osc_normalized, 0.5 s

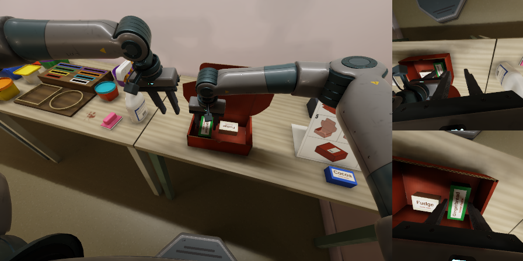R 613 17 822, 21 -1 -98, 5 100 0, 63. L 548 148 962, 20 -15 -97, 8 99 -14, 41. Base. Camera 134 10 1351, 64 7 -76, 11 -99 0

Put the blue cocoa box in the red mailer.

[-0.148, -0.424, 0.414, -0.001, 0.010, -0.036, -0.03, -0.001, 0.002, 0.000, 0.000, 0.000, 0.000, 0.36, 0.000, 0.000, 0.000]
